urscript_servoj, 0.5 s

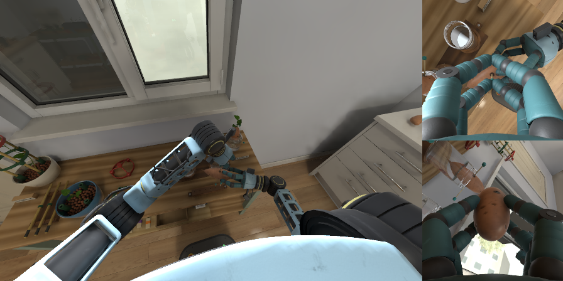R joints -23 10 10 93 111 -72 -156, 371 -152 181, 48 88 1, -63 34 70, 27, tips 18 -22 130, 19 21 130, -19 20 130, -19 -20 131. L joints 41 -5 -60 99 32 -98 105, 390 -147 290, 20 -32 -93, -85 -53 0, 0, tips 19 5 131, 19 -7 131, -19 -6 130, -19 6 130. Torso joints 832. Base. Camera 126 -22 766, 60 -17 -78, -27 -96 0
servoj([-0.4056, 0.1801, 0.1714, 1.6151, 1.9388, -1.2602, -2.7143]) # right
rq_move(194) # right
set_thumb([0.018, -0.022, 0.130]) # right
set_index([0.019, 0.021, 0.130]) # right
set_middle([-0.019, 0.020, 0.130]) # right
set_ring([-0.019, -0.020, 0.131]) # right
servoj([0.7143, -0.0895, -1.0548, 1.7214, 0.5510, -1.7107, 1.8376]) # left
rq_move(255) # left
set_thumb([0.019, 0.005, 0.131]) # left
set_index([0.019, -0.007, 0.131]) # left
set_middle([-0.019, -0.006, 0.130]) # left
set_ring([-0.019, 0.006, 0.130]) # left
set_torso([0.832])
set_base([0.000, 0.000, 0.0000])

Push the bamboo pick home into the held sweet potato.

servoj([-0.4058, 0.1799, 0.1716, 1.6154, 1.9396, -1.2606, -2.7147]) # right
rq_move(229) # right
set_thumb([0.017, -0.003, 0.123]) # right
set_index([0.023, -0.007, 0.116]) # right
set_middle([-0.015, -0.006, 0.118]) # right
set_ring([-0.015, 0.007, 0.118]) # right
servoj([0.6980, -0.0785, -1.0658, 1.7148, 0.5402, -1.6858, 1.8321]) # left
set_thumb([0.019, 0.001, 0.130]) # left
set_index([0.019, -0.001, 0.129]) # left
set_middle([-0.019, -0.001, 0.129]) # left
set_ring([-0.019, 0.001, 0.129]) # left
